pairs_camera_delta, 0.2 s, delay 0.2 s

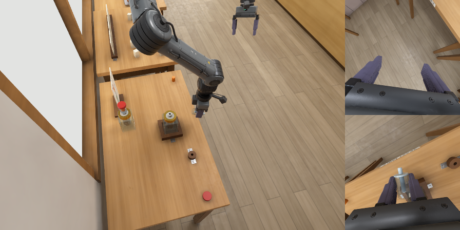R 129 -14 1003, -6 55 83, -4 83 -55, 30. L 375 -433 1070, 6 87 50, -86 -21 46, 94. Base. Camera 944, 1 -55 -83

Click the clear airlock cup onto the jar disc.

R: position x=-49 y=-19 z=-45 rotation rx=+4.8 ry=+4.6 rz=+34.4 grip=-30 | L: position x=+0 y=+0 z=+0 | base forward=+0 left=+0 turn_left=+0.0
